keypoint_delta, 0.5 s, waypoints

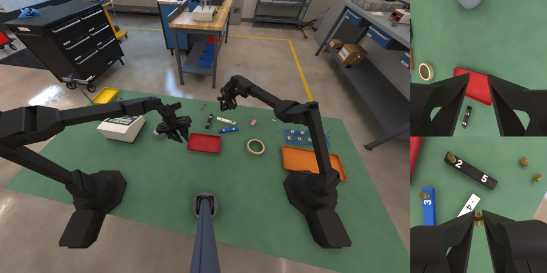R 105 579 602, -20 98 3, -28 -9 96, 10. L -92 503 333, 38 91 -14, -92 39 5, 27. Head 0 55. Camera 1508, 0 82 57, 100 0 0

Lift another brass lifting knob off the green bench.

R487473448461488489442479445 L529501560532477447527466461
